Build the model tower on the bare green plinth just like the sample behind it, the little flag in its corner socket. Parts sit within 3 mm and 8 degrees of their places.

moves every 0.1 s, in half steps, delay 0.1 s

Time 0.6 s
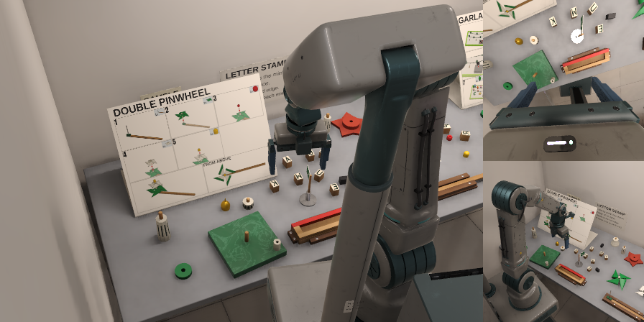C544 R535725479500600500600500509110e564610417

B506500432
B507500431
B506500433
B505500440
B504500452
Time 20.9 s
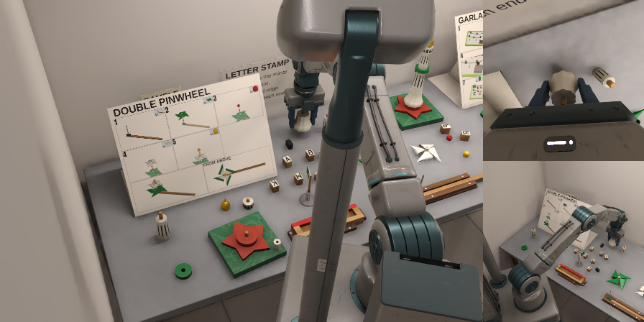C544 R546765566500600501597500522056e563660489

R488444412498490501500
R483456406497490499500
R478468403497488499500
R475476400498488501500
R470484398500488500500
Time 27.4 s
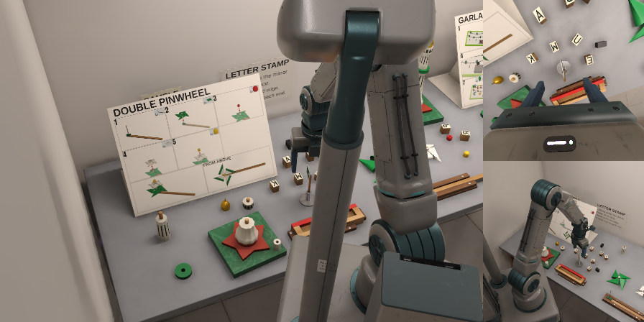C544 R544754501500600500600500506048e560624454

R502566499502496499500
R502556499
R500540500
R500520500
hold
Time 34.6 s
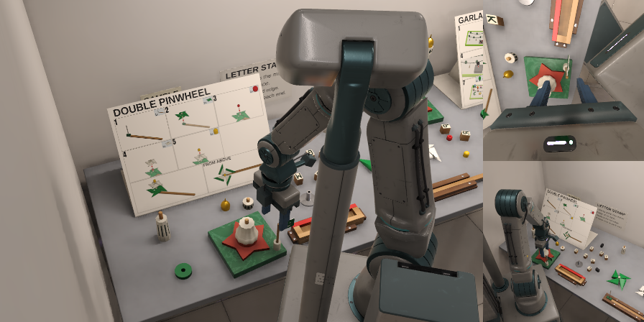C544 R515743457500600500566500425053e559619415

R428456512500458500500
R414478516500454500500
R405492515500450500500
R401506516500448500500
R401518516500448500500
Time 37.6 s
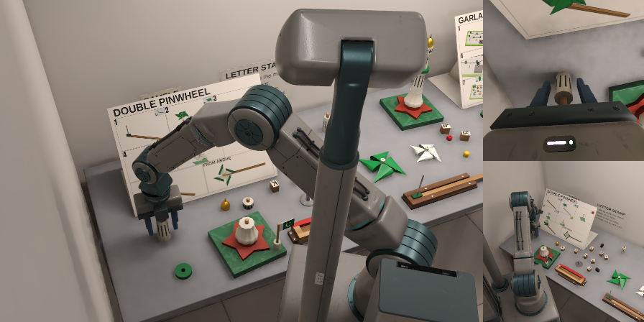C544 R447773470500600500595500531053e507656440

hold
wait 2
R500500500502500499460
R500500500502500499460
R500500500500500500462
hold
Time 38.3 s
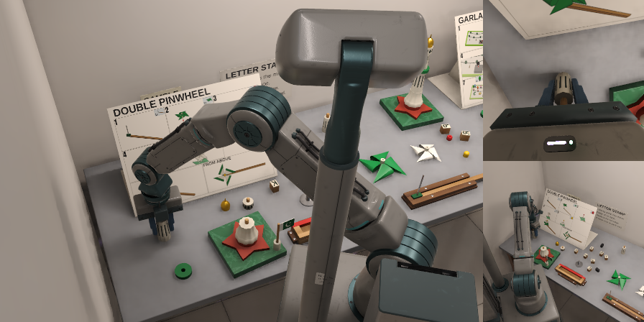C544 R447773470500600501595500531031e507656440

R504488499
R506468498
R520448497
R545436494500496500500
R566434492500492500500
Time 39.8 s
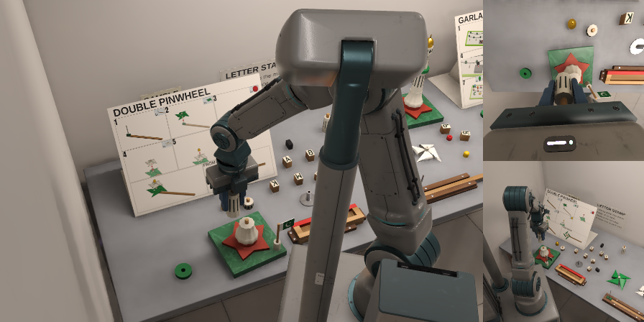C544 R497741463499600500588501547031e552622424

hold
hold
R500500500
hold
R500506500
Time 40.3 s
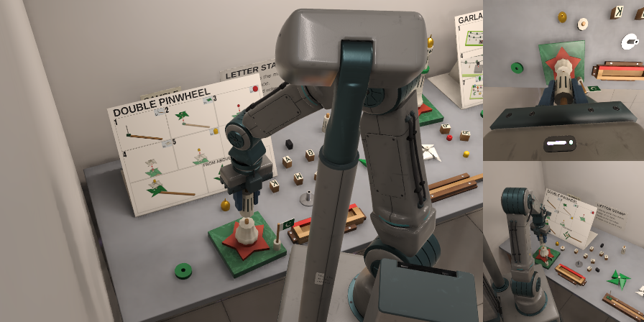C544 R501740462500600500588500547031e554621423

R498522501
R498530501
R499526503
R500520500
R502518499
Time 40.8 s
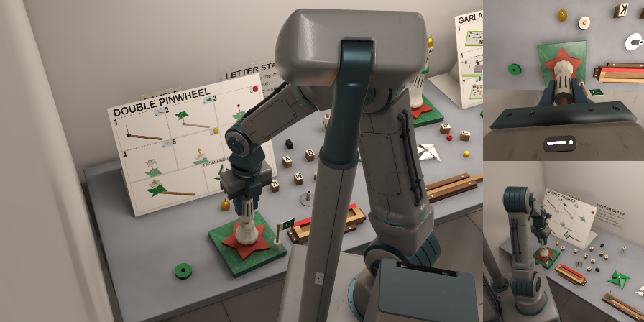C544 R501746462500600500588500547031e550623426

R502518499
R500520500e481506505
R500518500
hold
hold
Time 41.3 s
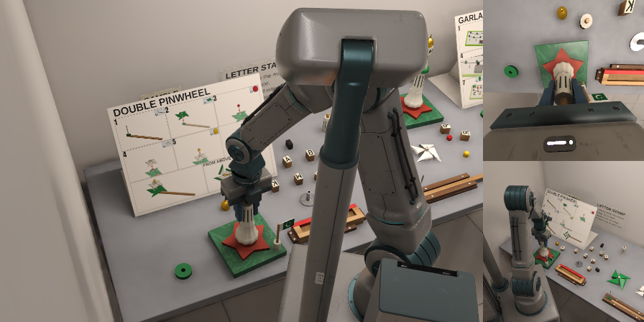C544 R501750462500600500588500547031e547624427

R501504502500500500531
hold
hold
hold
R500494500
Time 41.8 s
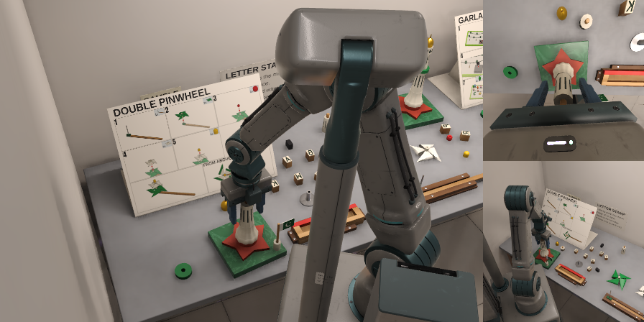C544 R501751462500600500588500547062e547624428

R499474498
R499450498
R495426498
R489414493500498500500
R481416488
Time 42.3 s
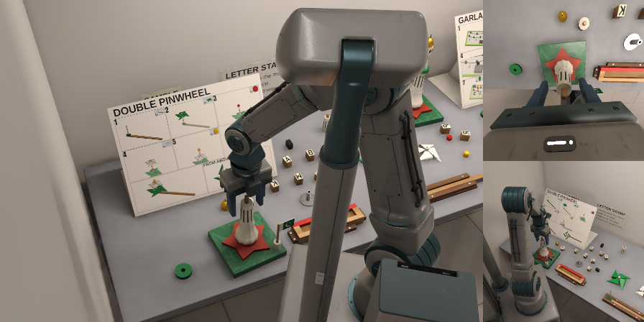C544 R500738462500600501588500547062e555620421

R473426485
R465450481
R459478477497498499500
R449508472
R441532469500498500500
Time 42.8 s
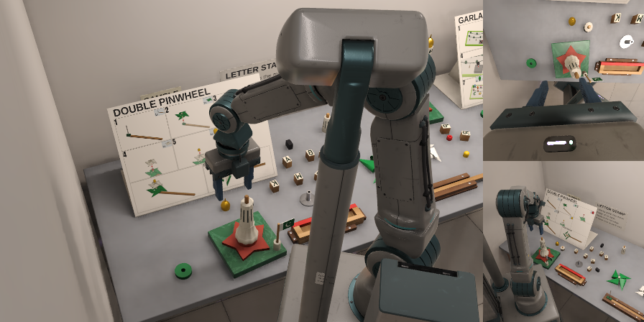C544 R491725457500600500587500549062e555620419

R439552468
R440568467500498500500
R444578470500498500500
R447582473501498502500
R451586474501498502500
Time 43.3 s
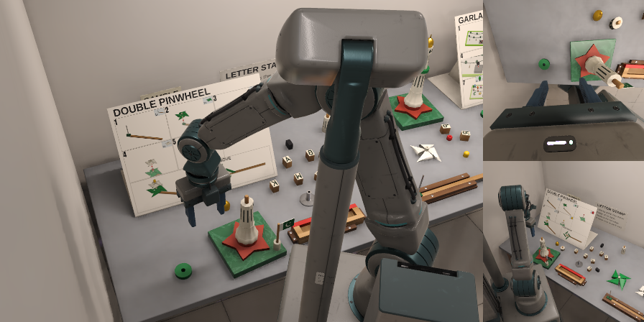C544 R475742449501600500587499550062e536627425

R457588476
R460586479501498502500
R465582481
R475570486
R481554490500500500500
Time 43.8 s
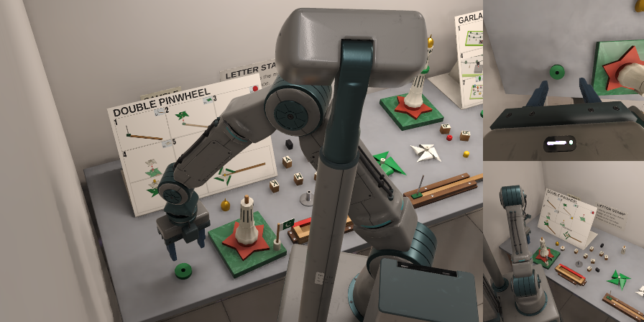C544 R464765443500600500586500551062e518640428

R492530495
hold
hold
hold
R499518498
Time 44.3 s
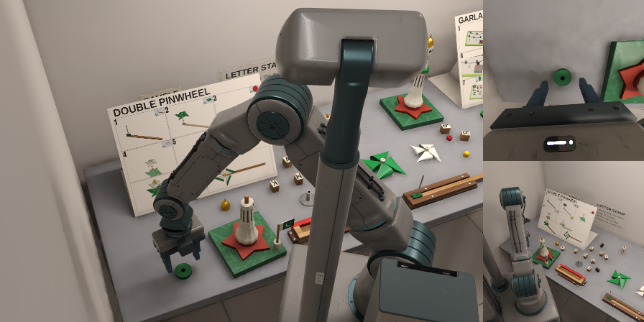C544 R462770442500600500586500551062e515642429

R497538499
R497540499
R500530500
R502516499
hold
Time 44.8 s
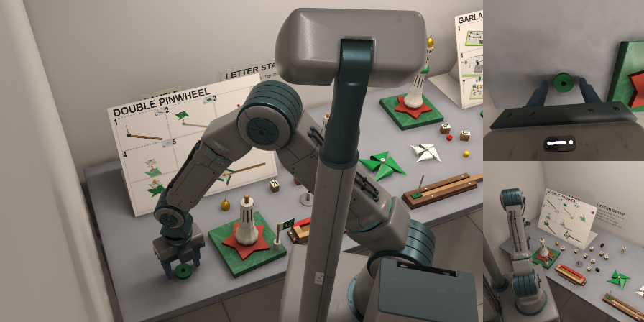C544 R462778442500600500586500551062e511647430

hold
hold
hold
R500500500500498500460
R500500500500498500460
R500500500500500500460
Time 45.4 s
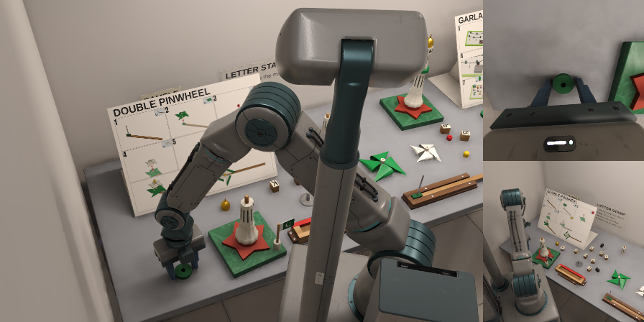C544 R462779441500600500585500552041e511647430

R500498500500502500490
R500496500500500500490
R500478500500500500490
R503458501
R508434503
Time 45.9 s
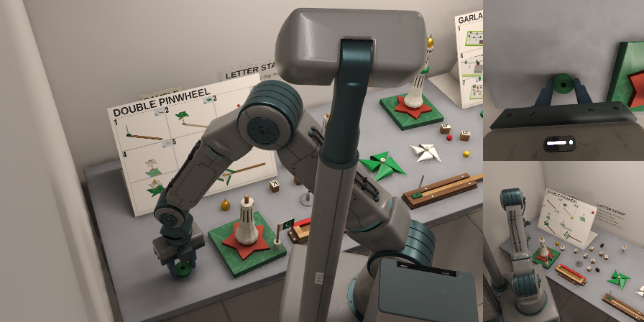C544 R462774442500600500586500552041e513644429

R513416506
R523406510
R534406515
R541410523
R549416526
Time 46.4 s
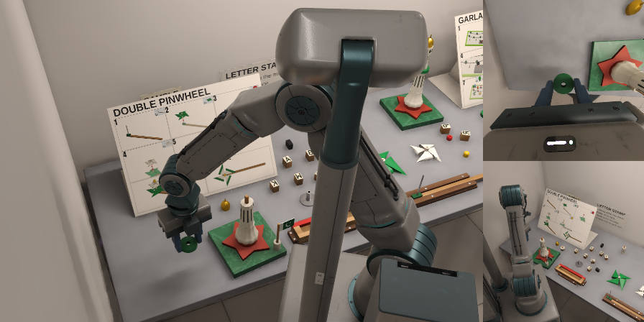C544 R469750445500600500586500552041e531631426

R556422530
R561426532
R567434536
R571440540
R575450540
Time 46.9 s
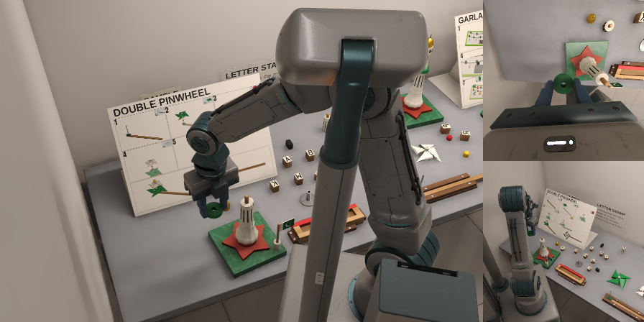C544 R486731454500600500586500552041e551621421

R572458539
R564472533
R549484526500500500500
R527494515
R510498505
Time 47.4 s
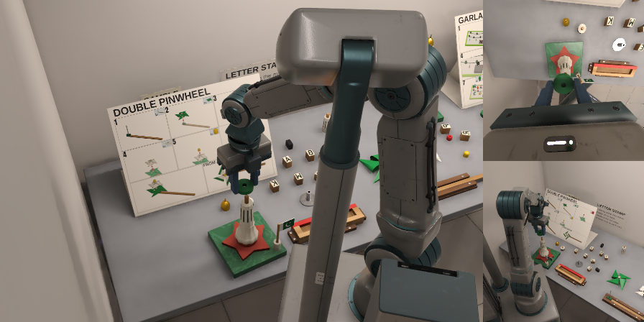C544 R501724462500600500586500552041e561619417

hold
R500500500
R500502500
R500518500
R499534498
R499534498
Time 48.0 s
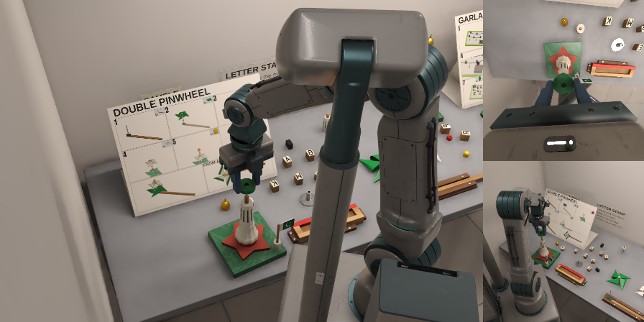C544 R501726462500600500586500552041e560619418

R500526500
R502524499
R502528499
R500530500
R498526501
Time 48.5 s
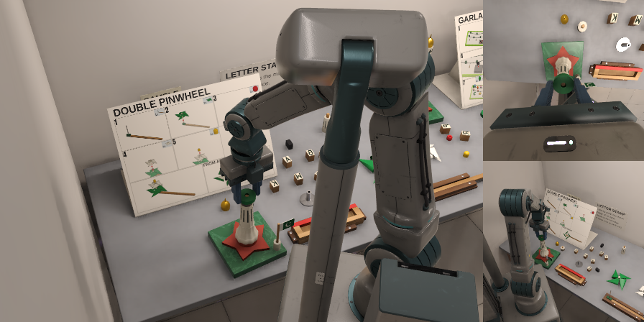C544 R501734462500600500586500552041e556620421

R500516500
hold
R502504499
hold
R502504499500500500521
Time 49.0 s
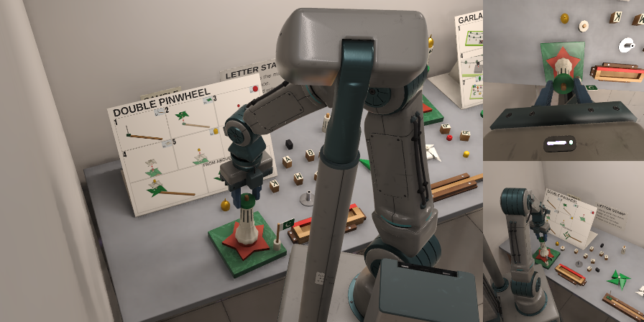C544 R501737462500600501586500552041e555620422

hold
R500502500
hold
R500494500
R501476504
R506456511
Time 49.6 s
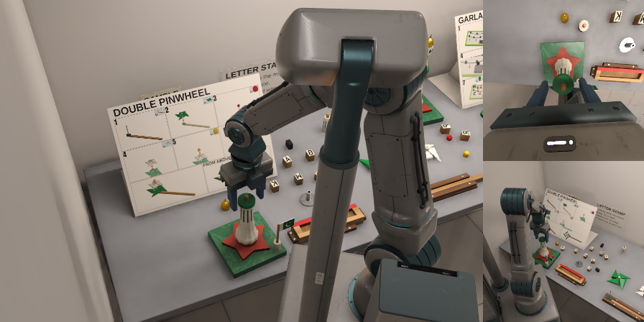C544 R501736462500600501586500552062e556620421

R514450525
R522452541
R533464560497502499500
R542476578
R548492587500502500500
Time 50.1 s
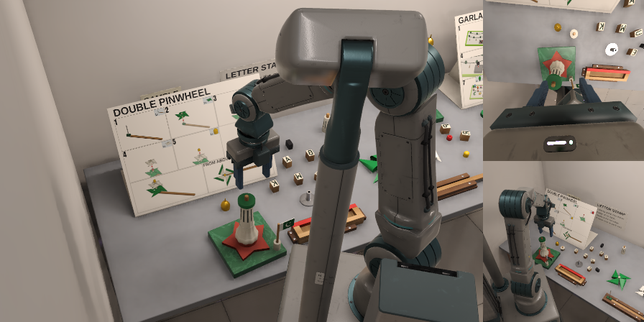C544 R507725473500600500586500551062e561619421

R549504590
R549512590502502499500e484512538
R549518590502504499500
R549522589
R551524590500502500500
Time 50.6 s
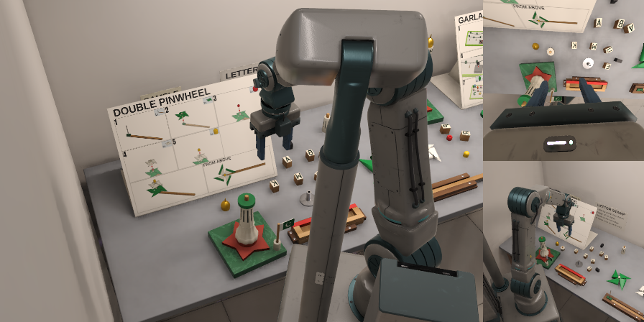C544 R521727497500600500587500549062e558623433

R549526589500504500500
R549528589
R548530587502502499500
R548532587503504501500
R548534587
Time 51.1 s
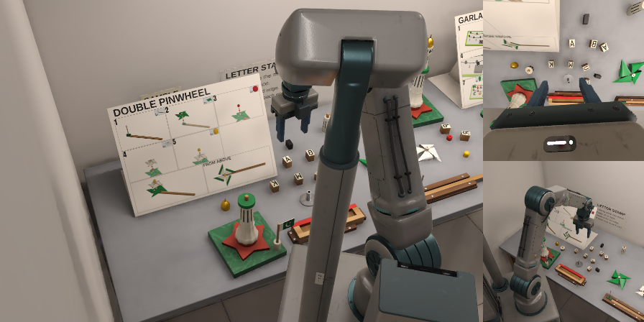C544 R534735521500600500588500547062e556631450

R548534587500502500500
R548534587500502500500
R545536585502504499500
R547536585
R545538585
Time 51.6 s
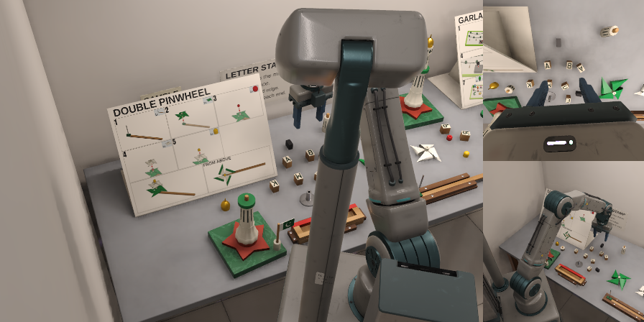C544 R548745544500600500590500544062e559644469

R546538587500502500500
R545538585
R546536581502502499500
R542534578
R536528566503502501500
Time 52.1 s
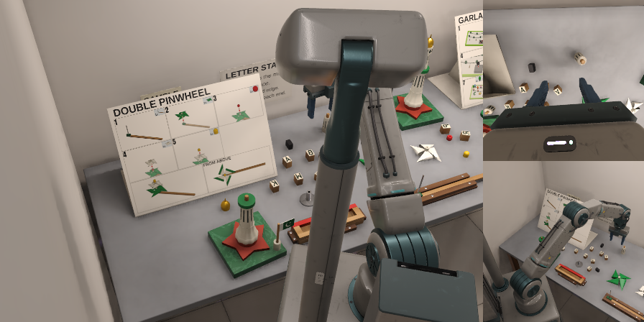C544 R561755567500600500590500543062e564664486

R528522551
R515510528
R504502509500500500500
hold
hold
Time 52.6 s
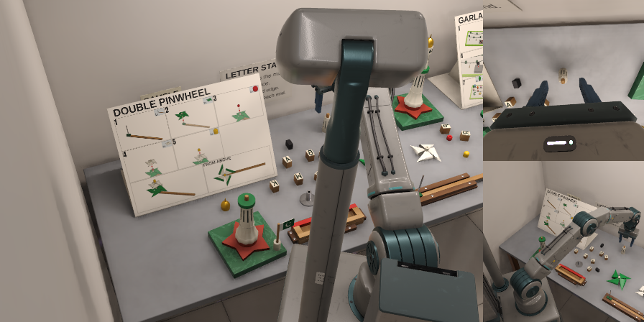C544 R566758576500600500591500542062e567673491

R500528496502500499484
R501554491500498500500
R502570493
R502570499e491532510
R500558500e489530511
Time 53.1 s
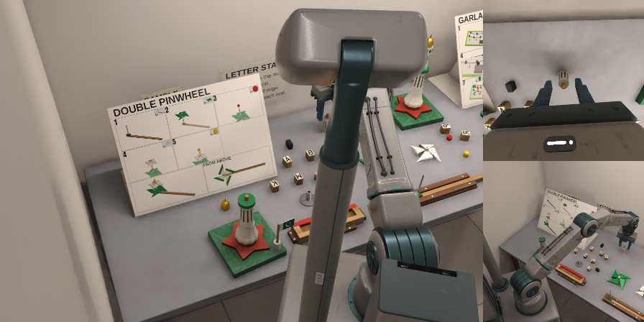C544 R566770574499600500590501543046e566678493

R498542501e496522506
R502522499e500512504
Re500502500
hold
hold
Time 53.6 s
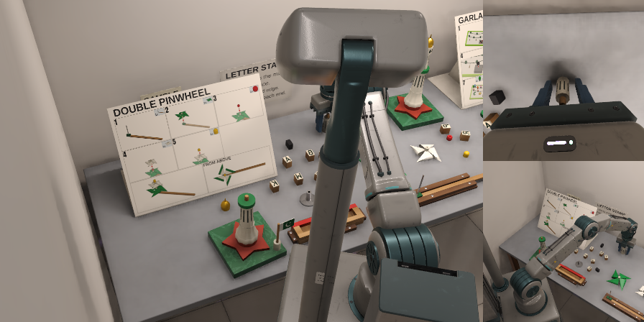C544 R566778574500600500590500543046e566681494

R500500500500500500460
R500500500500500500460
R500500500500500500469
hold
R499496498
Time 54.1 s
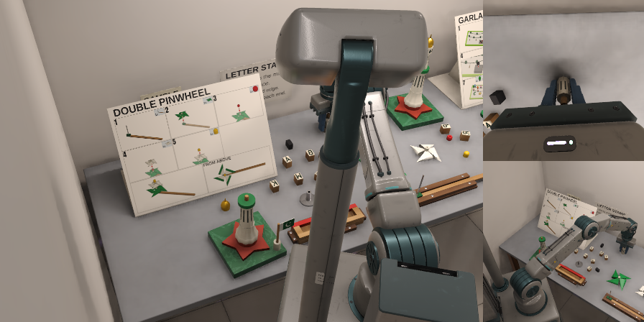C544 R566778574500600500590500543025e566681494

R499478496
R495458491
R485442472
R475434452
R466430438
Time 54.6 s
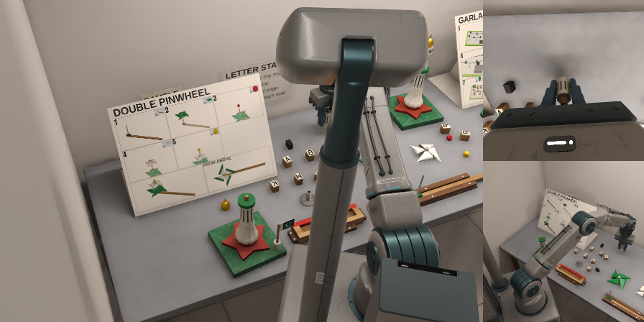C544 R563766569500600500590500543025e564669489

R460434429
R458442424
R457444420500498500500
R456448418
R454450419
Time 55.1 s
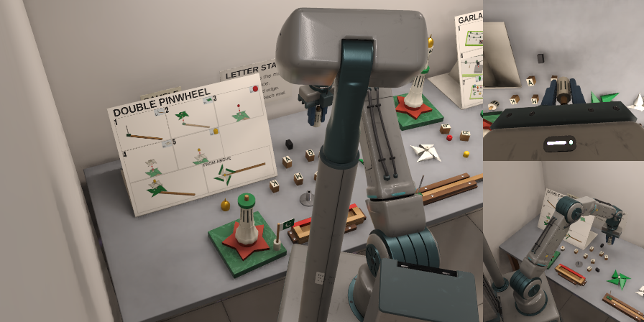C544 R551750549500600501590500544025e559646472

R454454417
R454456417498498501500
R453456415
R453458415
R453460415497498499500
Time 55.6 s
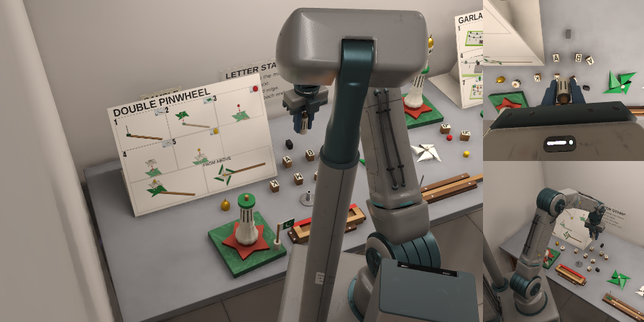C544 R538738526500600501589500545025e556632453

R453462415
R452466413
R452466413
R452468413
R451470411498498501500
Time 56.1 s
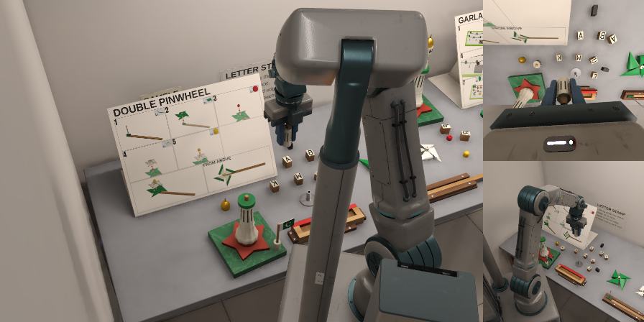C544 R524729503500600500589500546025e557623435

R451472411
R451474411
R450478412
R449484410500498500500
R451490411
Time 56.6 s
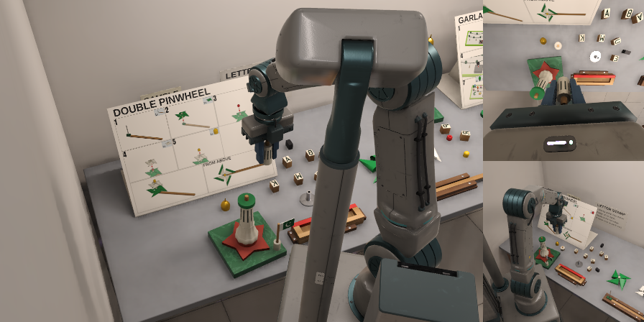C544 R510722479500600500588500547025e561619421

R454494417
R461500431
R471506447
R485506472
R495502491
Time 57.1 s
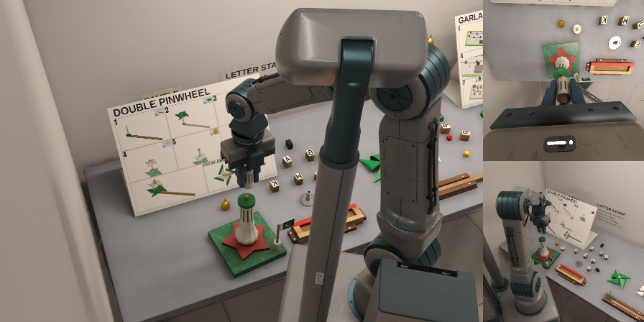C544 R501722462500600500588500547025e562618416

hold
hold
R500514500
R499528498
R499532498
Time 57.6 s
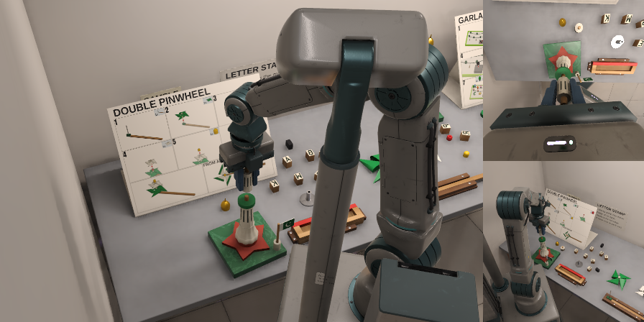C544 R501725462500600500588500547025e560619417

R501526497
R502518499
R500516500
R500520500
R500522500
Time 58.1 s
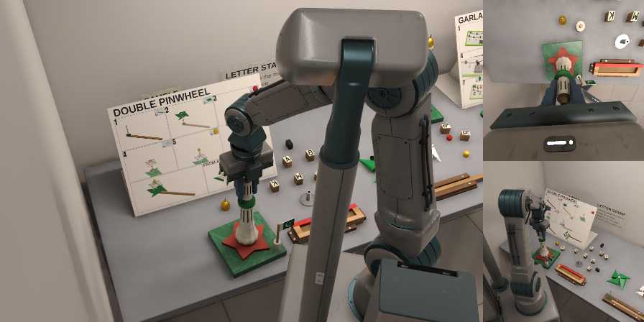C544 R501731462500600500588500547025e558620420

hold
hold
R500502500
hold
R500502500500500500525
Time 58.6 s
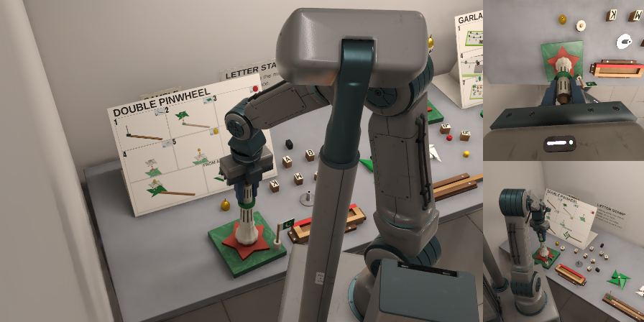C544 R501733462500600500588500547025e557620420

hold
hold
hold
R500494500
R501474502
R500448504
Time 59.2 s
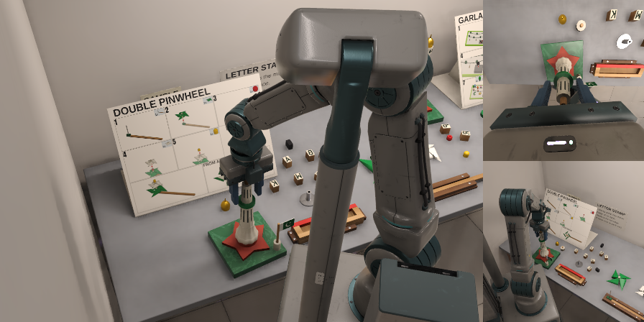C544 R501732462500600500588500547050e558620419

R502424512
R501412521500502500500
R502422533
R501440542500502500500
R502470551
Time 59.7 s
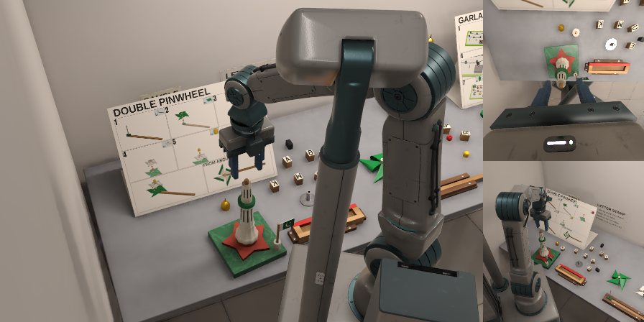C544 R501712468499600500589500546050e564618416

R502498555500502500500
R501530559500504500500
R502554561500504500500e459516543
R502576555500504500500
R501590547500504500500
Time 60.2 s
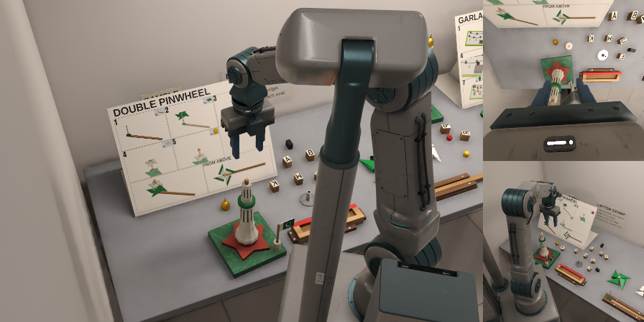C544 R502718483500600500590500544050e555622426

R503598542500504500500
R503600535502504499500
R502602527502504499500
R501602521
R503602518501504502500
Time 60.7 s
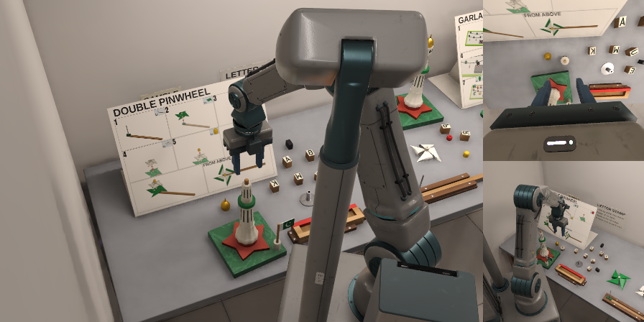C544 R502745493500600500591500540050e543630442

R501596515
R500580511502502499500
R501560508
R501532504
R501510502
